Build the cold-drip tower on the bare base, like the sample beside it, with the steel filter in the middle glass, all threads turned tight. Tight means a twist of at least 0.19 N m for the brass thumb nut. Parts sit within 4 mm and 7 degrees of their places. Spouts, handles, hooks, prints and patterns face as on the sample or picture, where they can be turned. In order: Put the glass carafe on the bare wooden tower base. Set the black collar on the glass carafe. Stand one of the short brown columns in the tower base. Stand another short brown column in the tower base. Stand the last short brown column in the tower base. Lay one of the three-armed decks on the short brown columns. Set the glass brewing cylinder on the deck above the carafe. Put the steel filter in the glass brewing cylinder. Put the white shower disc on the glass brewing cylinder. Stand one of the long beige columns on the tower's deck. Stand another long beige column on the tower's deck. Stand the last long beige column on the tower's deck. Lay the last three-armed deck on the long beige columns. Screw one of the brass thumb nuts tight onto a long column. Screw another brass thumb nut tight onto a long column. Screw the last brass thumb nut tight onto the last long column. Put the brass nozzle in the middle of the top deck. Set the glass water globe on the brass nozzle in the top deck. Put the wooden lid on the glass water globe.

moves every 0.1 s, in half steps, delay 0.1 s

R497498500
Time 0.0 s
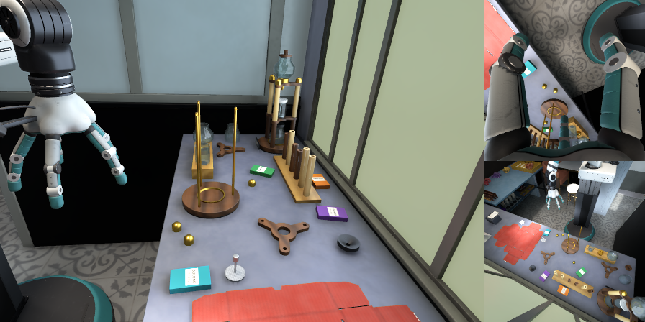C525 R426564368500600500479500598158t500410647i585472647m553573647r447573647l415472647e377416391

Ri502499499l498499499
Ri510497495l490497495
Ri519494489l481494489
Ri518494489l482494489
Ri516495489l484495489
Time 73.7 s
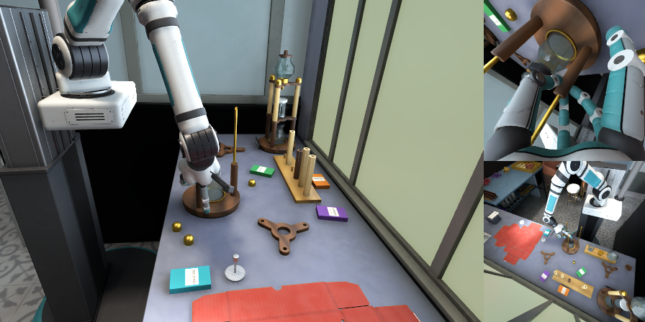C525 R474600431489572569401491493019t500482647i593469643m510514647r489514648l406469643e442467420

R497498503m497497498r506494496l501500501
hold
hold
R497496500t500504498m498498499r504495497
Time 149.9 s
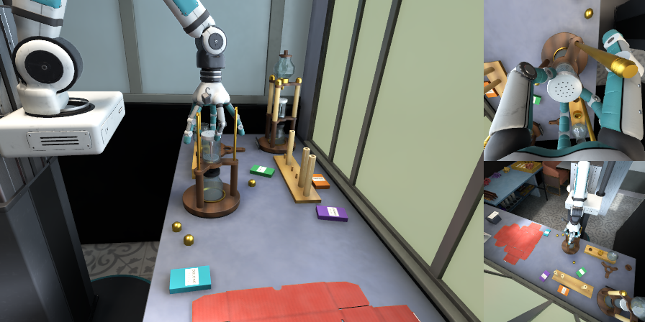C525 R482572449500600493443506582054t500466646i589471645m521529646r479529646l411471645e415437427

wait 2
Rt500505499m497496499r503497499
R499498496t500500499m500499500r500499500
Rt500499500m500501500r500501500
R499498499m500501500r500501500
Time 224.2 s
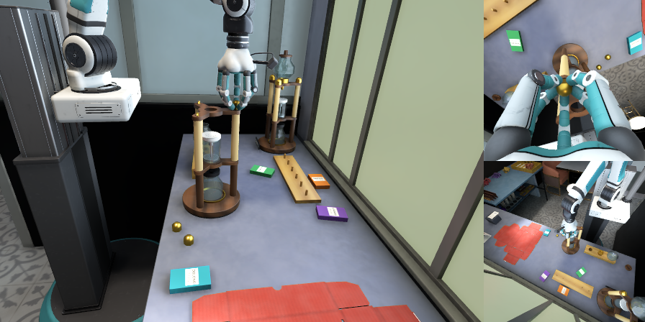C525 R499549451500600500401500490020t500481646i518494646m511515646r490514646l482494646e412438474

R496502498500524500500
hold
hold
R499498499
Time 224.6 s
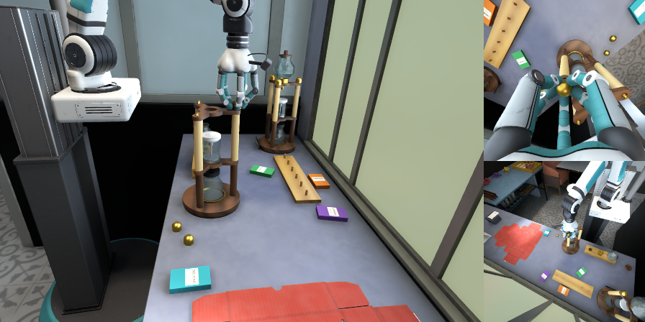C525 R499549451501600500400501509020t500481646i518495645m511515646r489514645l483494646e412438474

hold
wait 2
R497500497t500509496i489503495m493489494r506490494l511506494
R497502497500496500500t500501499i498501499m499498499r501498499l502501499
R497502497500484500500t500499500i501500500m500501500r500501500l499500500
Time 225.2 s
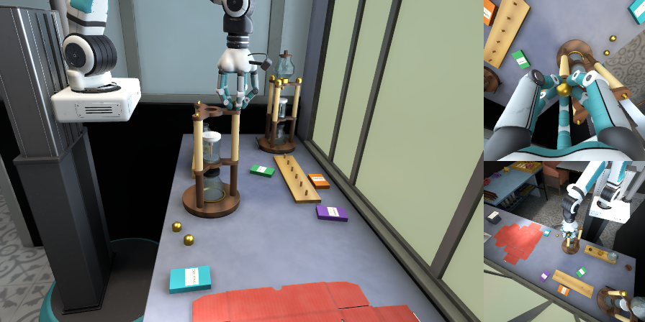C525 R499549451500600500400500508021t500481646i518495646m511516646r489514646l482494646e412438473

R499504499500468500500m500501500
R499504499500438500500t500499500i501500500m501500500r500501500
R497502500500410500500i501499500m501500500l500500499
R496500498500396500500t500496500i504498500m503503500r498503500l497499500
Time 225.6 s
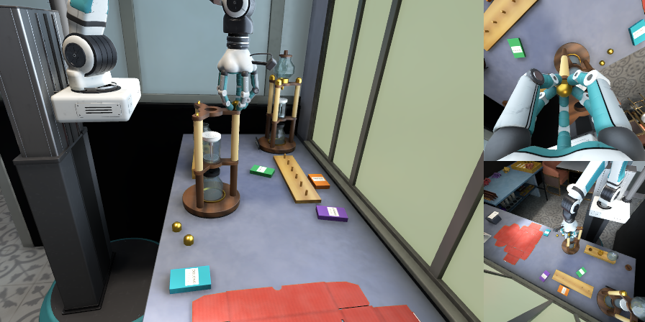C525 R499550451500600500406500466025t500479646i520495646m512517646r488516646l480493646e412438473

R499500499500394500500i504498499m503504499r498504499l496499499
R499498499500394500500i504498499m502503499r498503499l496499500
R497498500500394500500i502499500m501502500r498503500
R497498500500394500500t500499500i501499501m501501501l498500501
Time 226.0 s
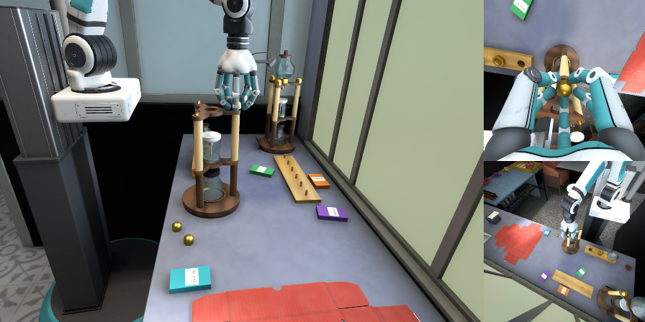C525 R499550451500600500457500410032t500476646i524493645m514520645r486519645l477492646e412438473

R499498499500394500500t500498500r499502501
R499498499500394500500
R499498499500394500500i500500501
R497498500500396500500l499500500
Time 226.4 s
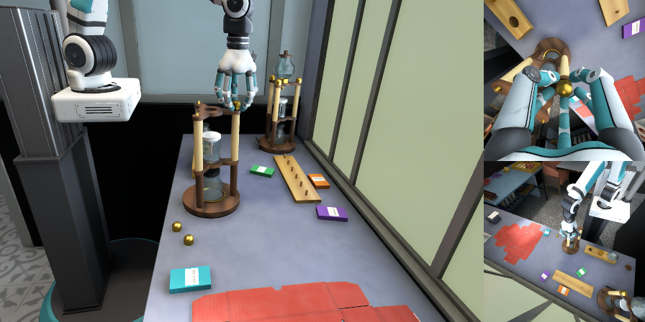C525 R499550451500600500533500406035t500474646i525492646m515521646r485521646l476492646e413438473

R497498500500396500500
R497498500500394500500
R499498499500394500500
R499498499500394500500
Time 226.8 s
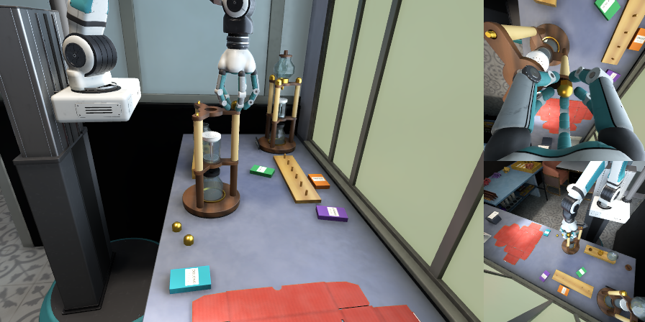C525 R499550451500600500590500456036t500474646i525492647m515521647r485521646l475492646e412438473

R499500499500394500500
R499500499500396500500
R497498500500396500500
R497498500500394500500
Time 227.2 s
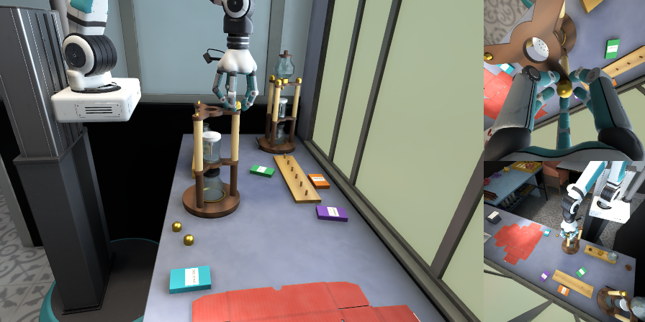C525 R499550451500600500595500531036t500474646i525492647m515521647r485521646l475492646e413438473

R497498500500394500500
R499498499500394500500
R499498499500394500500
R499498499500394500500
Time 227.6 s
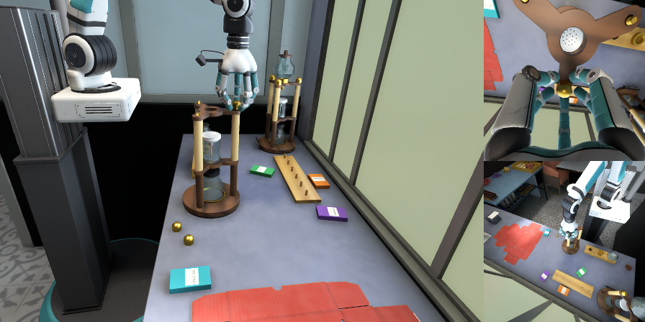C525 R499550451500600500545500589036t500474646i525492647m515521647r485521646l475492646e413438473

R497498500500396500500
R497498500500396500500
R497498500501394499500
R499498499501394499500
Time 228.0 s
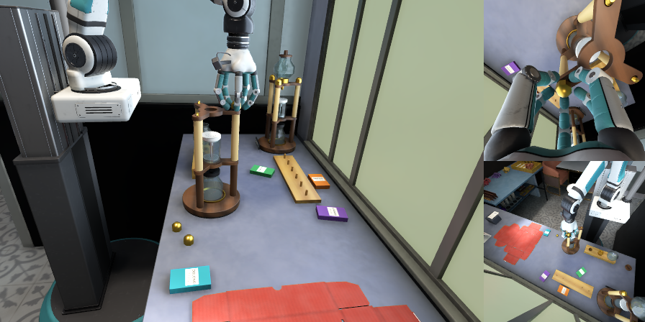C525 R499549451500600500470500595036t500474646i525492647m515521647r485521646l475492646e413438473

R499498499499394499500
R499498499499394499500
R497498500500404500500
R497498500500442500500
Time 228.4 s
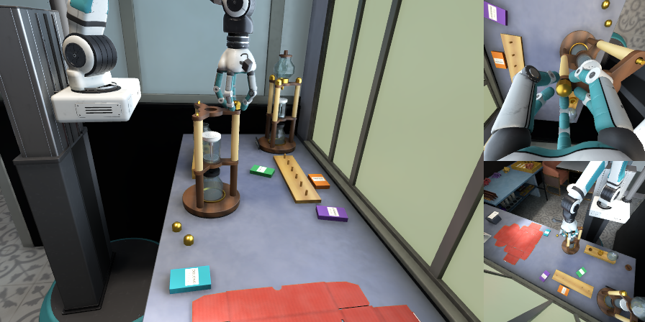C525 R499549451500600500417500556036t500474646i525492647m515521646r485521646l475492646e412438473

hold
hold
Rt500499500i499500499
R499498499500504500500t500503500i496501499m498497500r502498500l503501500
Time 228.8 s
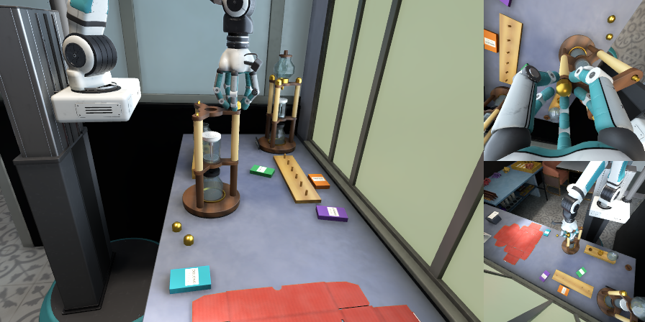C525 R499549451500600500409500541036t500474646i525492647m515521647r485521646l475492646e412438473

R499498499500508500500i495502499m497496500r502497500l504501500
R499498499500516500500i496501500
R499498499500528500500t500504500i496501500m497496500r502496500l504501500
R499498499500544500500i496501500m497496500r502497500l504502500
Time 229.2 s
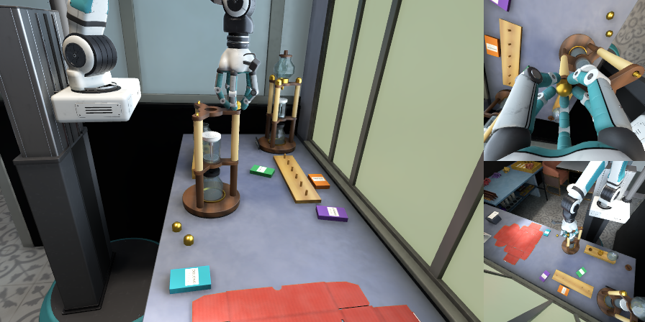C525 R499549451500600500415500552028t500477646i520493646m512517647r487518646l478493646e412438473

R499498499500560500500t500504500i496501500m497496500r503497500l504502500
R499498501501582499500t500504500i496501500m500500499r501499500l505502500
R499500501501600499500t500499500i499501499m498497498l502500499
R499500499500606500500t500505497i491503495m492491494r505492495l509502495
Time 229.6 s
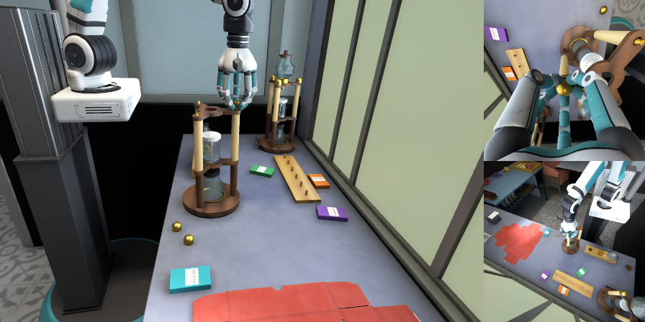C525 R499549451501600500457500590025t500479647i518494647m513516647r488517647l481494647e412438473

R499500499500608500500t500511494i484506490m487484490r510485490l516505490
R499498499500608500500t500514492i480507487m485481486r512482487l520506487
R499498499500608500500t500513493m486482487r511483488l519506488
R499498499500608500500i481507488r511484489
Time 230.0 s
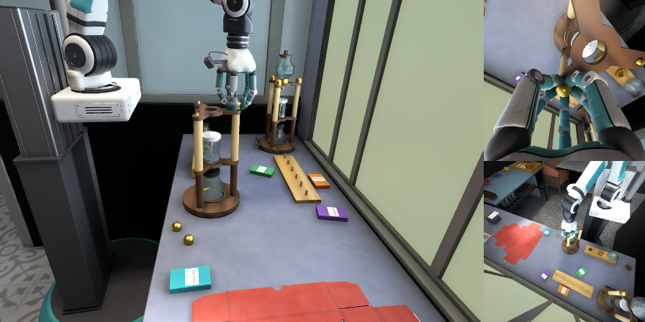C525 R499549451500600500534500594021t500481645i517494646m511515646r490515646l482494646e412438473

R499496499500608500500
R499496499500608500500
R499496499500608500500m487482487r510483489
R499496499501608499500
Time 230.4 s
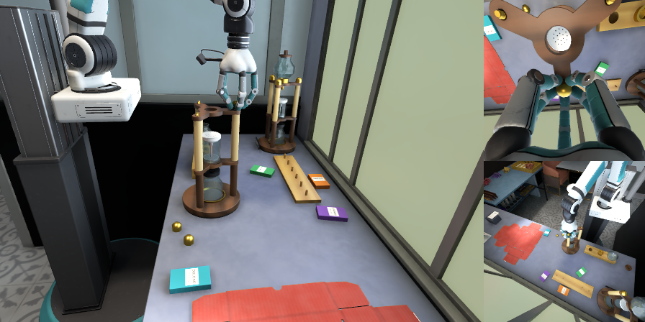C525 R499549451500600500586500551021t500481645i517494646m511515646r490515646l482494646e413438473

R499496499501608499500
R497496497500608500500
R497496497500608500500i482508488m488482488
R497496500500608500500
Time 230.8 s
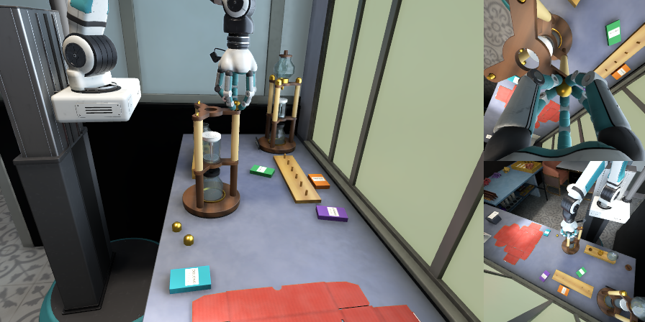C525 R500550451500600500597500474021t500481645i517494646m511515646r490515646l482494646e413438473

R497496500500608500500
R497496500500608500500
R497496500500608500500
R497496500500608500500
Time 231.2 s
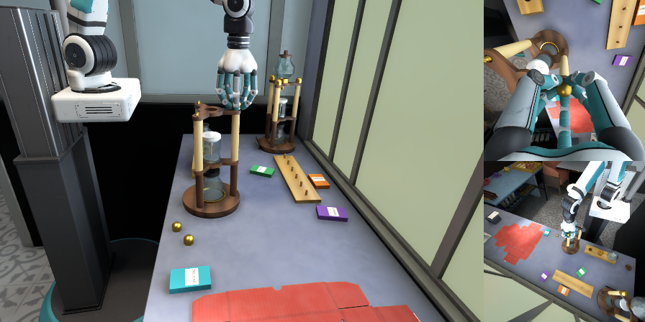C525 R500550451500600500540500408021t500481645i517494646m511515646r490515646l482494646e412438473

R497496500500608500500
R497498500501608499500
R497498500501608499500
R497496500500608500500
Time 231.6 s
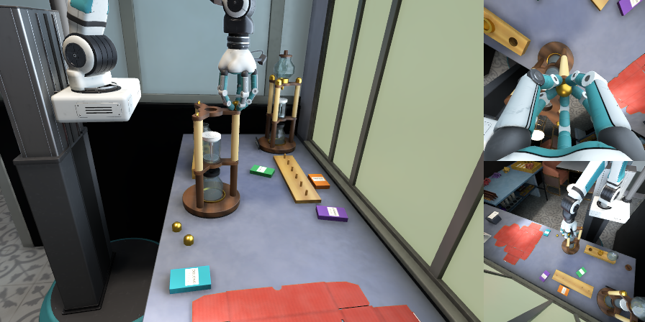C525 R500550451501600500463500407021t500481645i517494646m511515646r490515646l482494646e412438473

R497496500500608500500
R497496500500608500500
R497496500501608499500
R497496500501608499500i482509488r509483489l518506489
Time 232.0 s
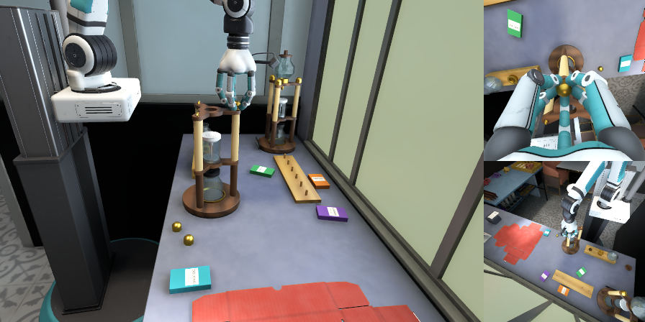C525 R499550451500600500408500462021t500481645i517494646m511515646r490515646l482494646e413438473

R497496500500602500500
R499496501500564500500
R499496501500524500500
hold
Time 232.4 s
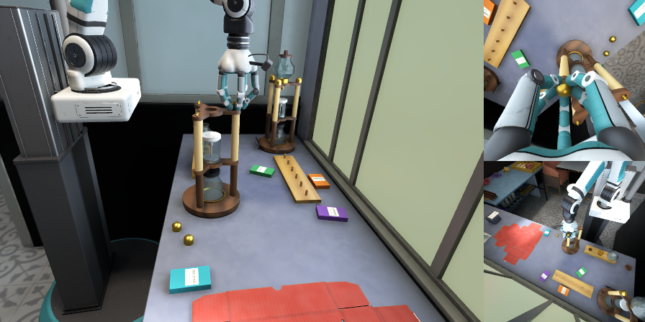C525 R499550451500600500400500509021t500481645i517494646m511515646r489515646l482494646e413438473

hold
Rt500510495i486506492m491486491r507487492l514505492
R499496501500496500500t500503499i495502498m497495498r502495498l505502498
R499496501500484500500t500499500i501500500m500501500r500501500l499500500
R499498501501466499500
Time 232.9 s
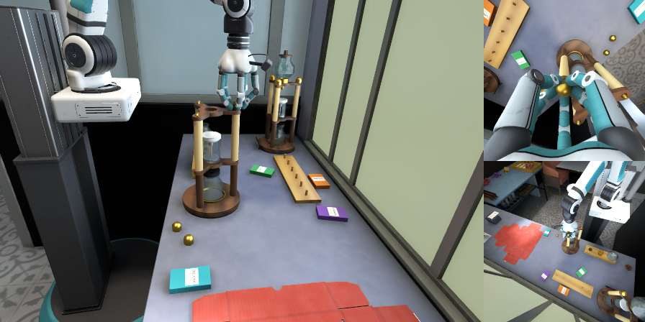C525 R499550451500600500400500507023t500480646i518494646m512516647r489515646l482494646e413438473

R499498501501436499500t500499499m500500499r500500499
R497498500500410500500i500499499m500500499r499500499l499500499
R497498500500396500500t500497500i502498499m502501499r498502500l497499500
R497498500500394500500t500496500i503498499m502502499r497503500l495499500
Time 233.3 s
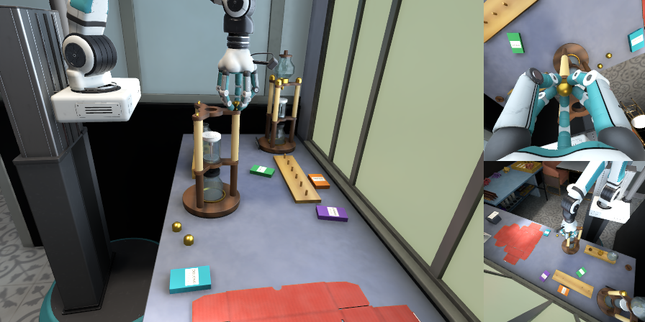C525 R499549451500600500406500466026t500479645i520494646m512517647r488517646l481493646e413438473

R497498500500394500500t500497500m502502499r498503500l497499500
R497498500500394500500t500499500m501502500
R499498499500394500500t500500501i502499501m502503501l499500501
R499498499500394500500t500499501i502499501r499502501l498500501
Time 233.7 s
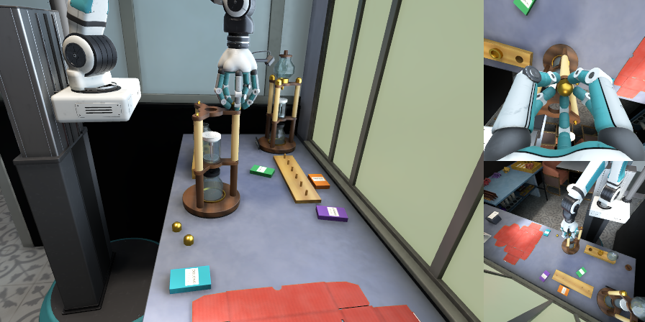C525 R499549451500600500458500409032t500475645i522493645m514519646r486519646l477492646e412438473

R499498499500394500500
R497498500500396500500i502500501
R497498500500396500500t500499500
R499498499500394500500
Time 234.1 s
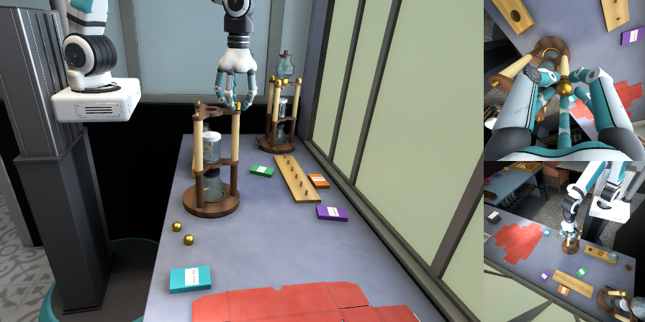C525 R499549451500600500533500406035t500475646i524492646m516521647r485521646l476492647e412438474

R499498499500394500500
R499498499500394500500
R497498500500394500500
R497498500500394500500
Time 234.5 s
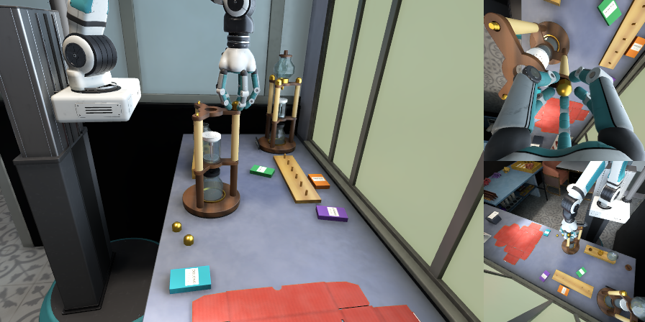C525 R500549451500600500594500465036t500474646i525492647m516521647r485521646l475492647e412438474

R497498500500394500500
R499498499500394500500
R499498499500396500500
R499498499500396500500
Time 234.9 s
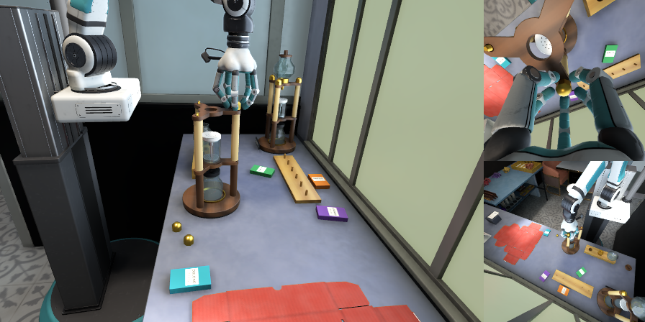C525 R499549451500600500591500541036t500474646i525492647m516521647r485521646l475492647e412438473

R497498500500394500500
R497498500500394500500
R497498500500394500500
R499498499500394500500
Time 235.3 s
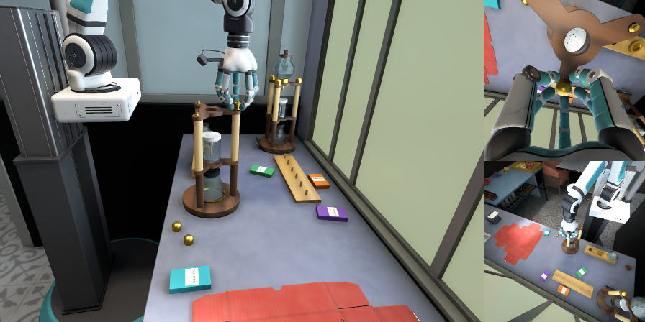C525 R499549451500600500536500593036t500474646i525492647m516521647r485521646l475492647e412438473

R499498499500394500500
R499498499499394499500
R497498500499394499500
R497498500500396500500
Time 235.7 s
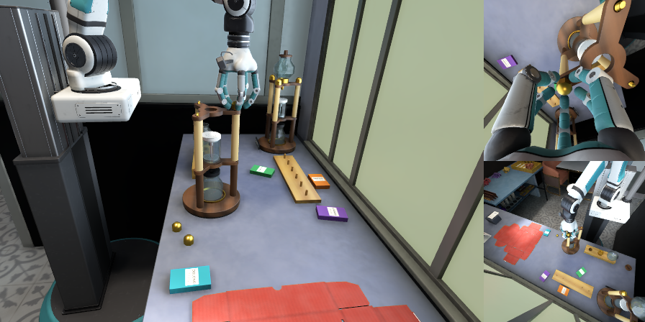C525 R500549451500600500469500595036t500474646i525492647m516521647r485521646l475492647e412438474

R499498499500396500500
R499498499500404500500
R497498500500440500500
hold
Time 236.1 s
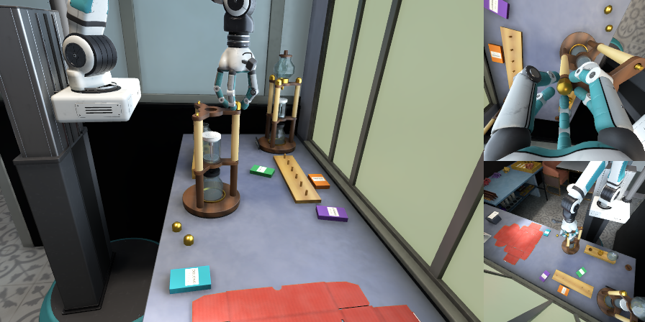C525 R500549451500600500413500549036t500474646i525492647m516521647r485521646l475492647e412438474

hold
Ri499500500m499499500l501500500
R497498497500504500500t500503500i496501500m497497500r502497500l504501500
R497500497500508500500t500504500i495502500m497496500r503496500l505501500
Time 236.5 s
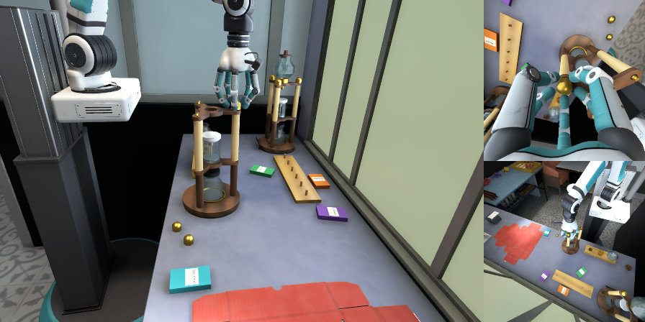C525 R499549451500600500409500540036t500474646i525492647m515521647r485521647l476492647e412438474

R497500497500516500500i495502500m497495500l505501500
R499498499500528500500t500504501i494502500m497495500r503496500l505502500
R499498499501544499500t500504501i494502500m497495500r503496500l505502500
R499498499501562499500t500505500i494502499m496495499r503496500l501500499
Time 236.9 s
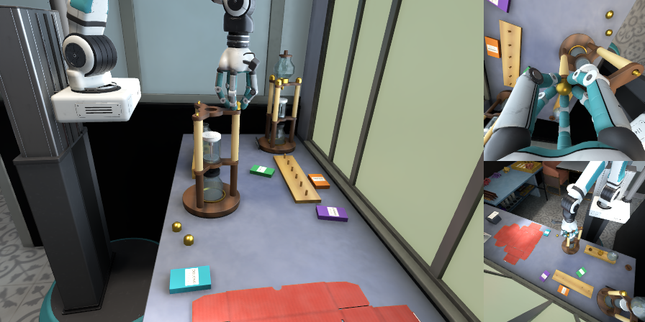C525 R499549451500600500416500554026t500478647i519494647m512516647r488517647l480494647e412438473

R499500499500582500500t500503498i495502497m496496497r502496498l505501497
R499500499500598500500t500508495i487504492m492489492r507489493l514504492
R499500499500606500500t500513492i480506487m488483487r512483487l521506488
R499498499500608500500t500515492i479507487m487482487r513482487l523507487
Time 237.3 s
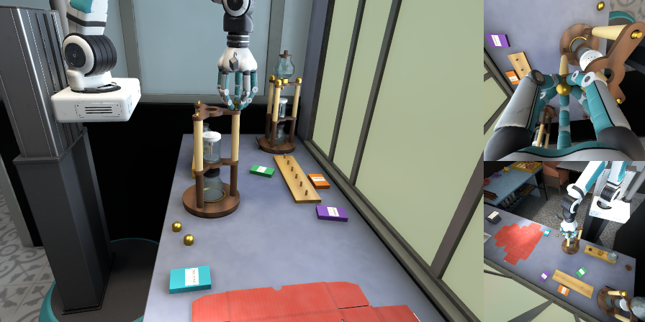C525 R499549451500600500465500593022t500480646i517494647m511515647r489516647l481494647e412438473

R499496499500608500500t500514492l522506487
R499496499500608500500
R499496499500608500500r511482487
R499496499500608500500
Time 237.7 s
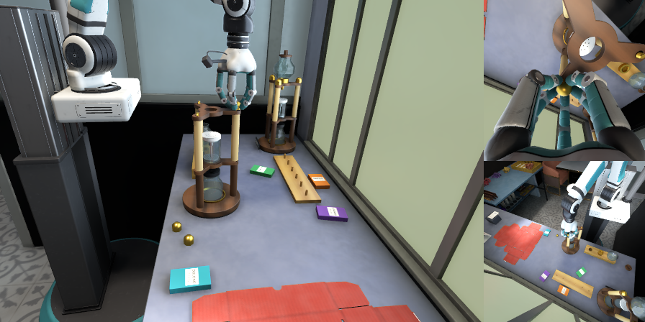C525 R499549451500600500542500591021t500481646i517494646m511514646r490516646l482495646e412438473

R499496499500608500500
R499496499501608499500
R497496497501608499500
R497496497500610500500
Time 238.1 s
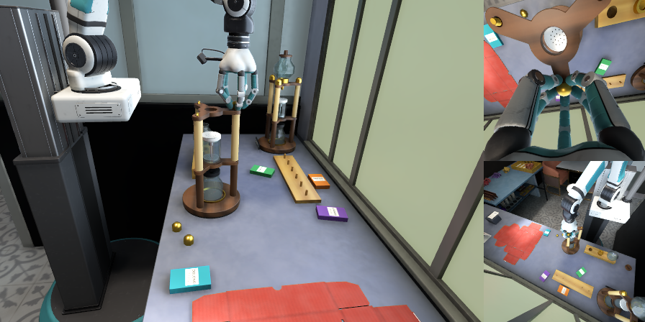C525 R500549451500600500590500543021t500481646i517494646m511514646r490516646l482495646e412438473

R497496497500610500500
R497496500500608500500
R497496500500608500500
R497496500500608500500
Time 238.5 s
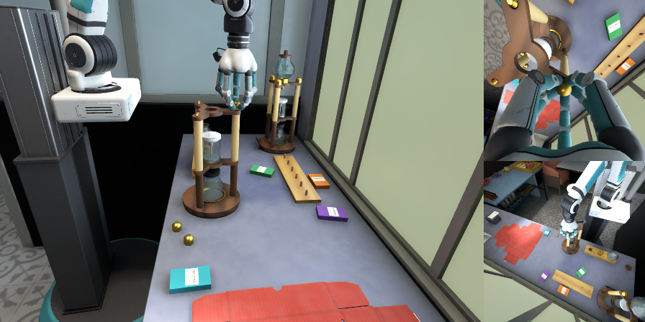C525 R500549451500600500590500456021t500481646i517494646m511514646r490516646l482495646e413438473

R497496500501608499500t500513493i480509488l521505488
R497496500501608499500
R497496500500608500500
R496496501500608500500
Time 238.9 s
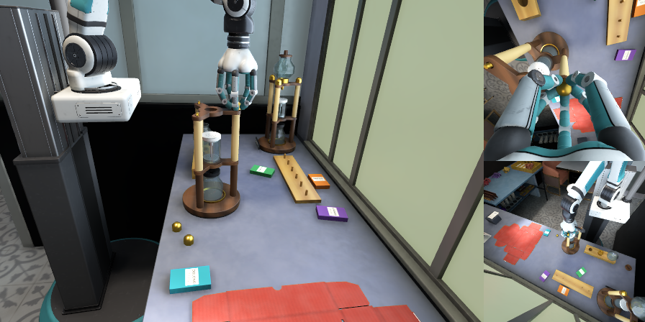C525 R500549451500600500531500405021t500481646i517494647m511514646r490516646l482495646e413438473

R496496501500608500500
R497496500500608500500
R497496500500608500500
R497496500500608500500
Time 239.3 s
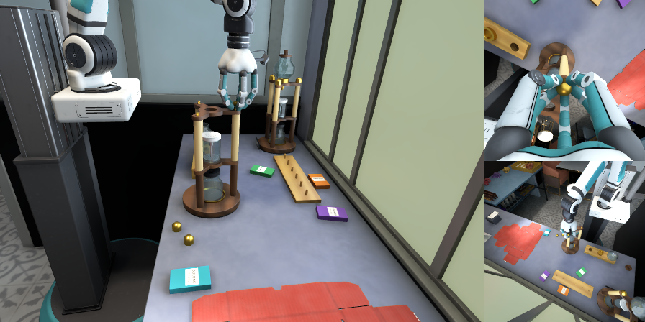C525 R500549451500600500454500411021t500481646i517495647m511514646r489516646l482495646e412438473

R497496500500608500500m487484488r510481488l522505487
R497496500500608500500
R497496500500608500500
R497496500500602500500
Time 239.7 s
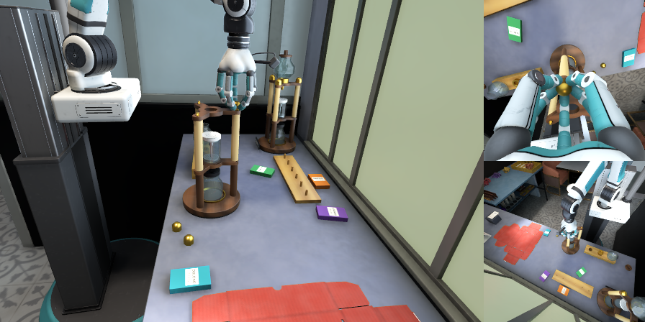C525 R500549451500600500404500471021t500481646i517495647m510515646r489515646l482494646e413438473

R497496500500564500500
R497496500500524500500
hold
hold
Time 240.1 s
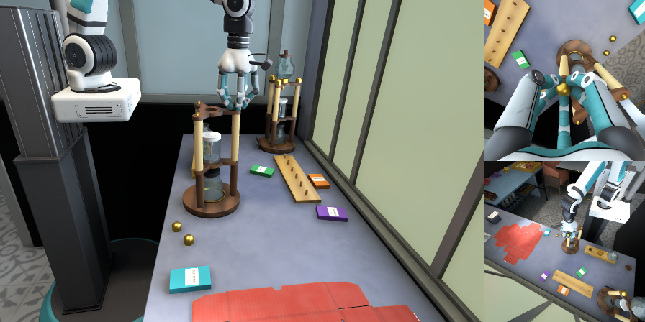C525 R499549451500600500400500509021t500481646i517495647m510515646r489515646l482494646e412438473

hold
hold
R497494500
R496494501i481508487r512482487l521506487
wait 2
R497494500
hold
Rt500507497i490504495m494491495r506490495l511503495
R499494501500498500500t500499500i499500500m500499500r500499500l501500500
